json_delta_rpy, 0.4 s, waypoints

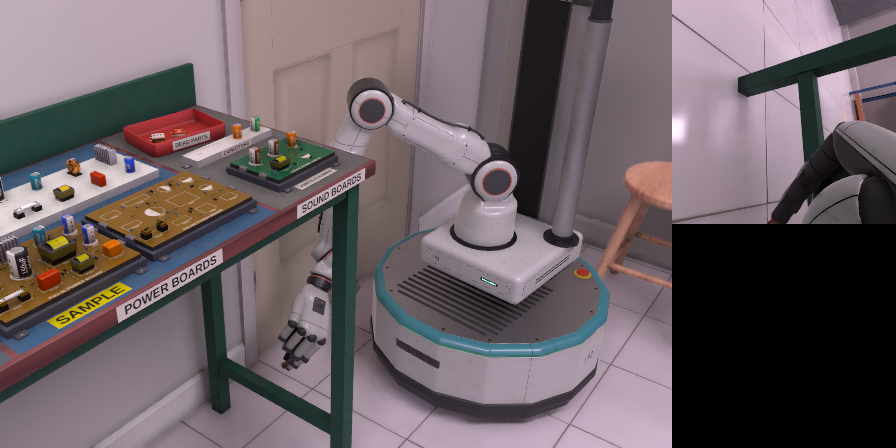R 531 -232 153, 45 -33 -83, 60 80 0, 2, tips 21 49 176, 22 82 178, 9 62 95, -14 59 85, -30 57 77. Camera 1552 881 1377, -64 -60 -48, -69 72 1

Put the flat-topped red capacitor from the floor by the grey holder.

{"arm": {"position": {"x": 8.4, "y": -13.7, "z": 25.8}, "rotation": {"roll": 1.7, "pitch": 2.6, "yaw": -7.4}, "thumb": {"thumb_x": 0.2, "thumb_y": 5.3, "thumb_z": -1.7}, "index": {"index_x": 0.2, "index_y": -4.2, "index_z": -1.2}, "middle": {"middle_x": -0.1, "middle_y": 0.0, "middle_z": 0.6}, "ring": {"ring_x": -0.1, "ring_y": 0.1, "ring_z": -0.3}, "little": {"little_x": 0.0, "little_y": 0.0, "little_z": 1.0}}}
